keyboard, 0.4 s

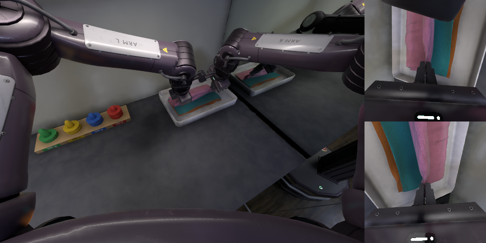R 156 428 550, -1 89 46, -43 -42 80, 2. L -7 428 462, -1 89 46, 43 42 -80, 2. Base. Head 0 52. Camera 492, 0 79 61, 100 0 0

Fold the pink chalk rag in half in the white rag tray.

R> d10 f19 s19 k3 l2 x1 L> d10 f19 s19 k3 l2 x2
